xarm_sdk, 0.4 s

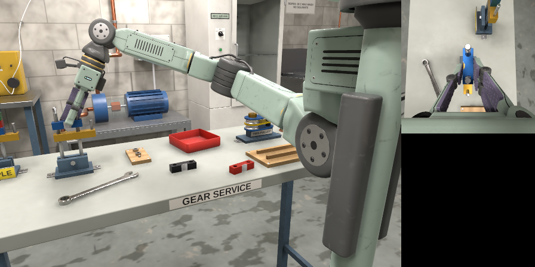R 791 364 161, 5 47 -88, 99 -10 0, 21. Base. Camera -57 425 336, 84 -46 -29, -49 -87 -2
arm.set_servo_cartesian([791.2, 363.8, 161.3, -179.9, -28.1, 84.2])
arm.set_gripper_position(151)
base.move(0.0, 0.0, 0.0)

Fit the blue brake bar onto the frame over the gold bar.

arm.set_servo_cartesian([791.0, 364.0, 146.0, -179.9, -28.1, 84.2])
arm.set_gripper_position(0)
